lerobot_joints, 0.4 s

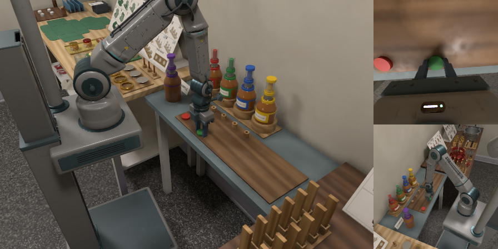R joints 11 47 5 126 -26 8 10, 444 -49 21, 1 0 -100, 14 -99 0, 38. Torso joints 552. Base. Camera -25 -903 816, 34 72 -61, 90 -44 -2
{"j1.pos": 11.2, "j2.pos": 46.7, "j3.pos": 4.6, "j4.pos": 125.8, "j5.pos": -25.9, "j6.pos": 8.1, "j7.pos": 9.6, "grip.pos": 35, "t1.pos": 552.4, "forward.pos": 0.0, "left.pos": 0.0, "turn_left.pos": 0.0}

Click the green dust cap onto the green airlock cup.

{"j1.pos": 13.2, "j2.pos": 41.7, "j3.pos": 7.9, "j4.pos": 126.4, "j5.pos": -24.7, "j6.pos": 13.1, "j7.pos": 8.8, "grip.pos": 26, "t1.pos": 552.5, "forward.pos": 0.1, "left.pos": 0.0, "turn_left.pos": 0.0}
